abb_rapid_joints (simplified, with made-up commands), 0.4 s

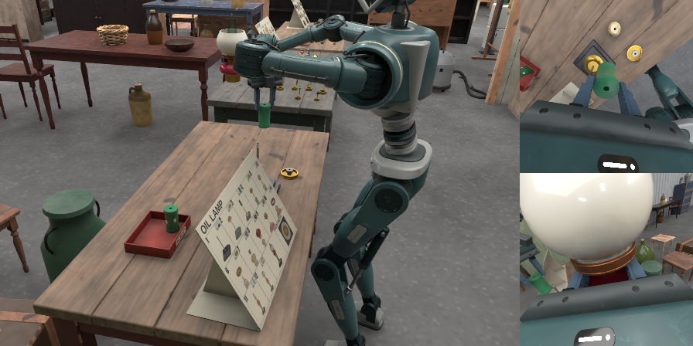R joints 96 28 -125 55 -141 -57 -118, 657 -81 401, 27 96 -1, 96 -27 1, 53. L joints 101 35 -98 110 -82 85 34, 412 106 314, 0 0 -100, -65 -76 0, 42. Torso joints 440. Base. Camera -212 1355 805, 40 -78 -48, -89 -46 1
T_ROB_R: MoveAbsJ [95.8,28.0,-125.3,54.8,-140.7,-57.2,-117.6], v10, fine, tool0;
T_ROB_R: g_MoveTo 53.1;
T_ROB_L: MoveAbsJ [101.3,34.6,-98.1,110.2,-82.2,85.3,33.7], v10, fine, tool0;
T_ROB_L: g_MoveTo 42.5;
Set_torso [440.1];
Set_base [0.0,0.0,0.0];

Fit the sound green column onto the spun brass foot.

T_ROB_R: MoveAbsJ [95.9,28.2,-125.3,55.1,-140.6,-57.1,-117.7], v10, fine, tool0;
T_ROB_R: g_MoveTo 50.0;
T_ROB_L: MoveAbsJ [101.2,47.8,-100.7,117.4,-84.7,84.7,27.8], v200, fine, tool0;
T_ROB_L: g_MoveTo 36.6;
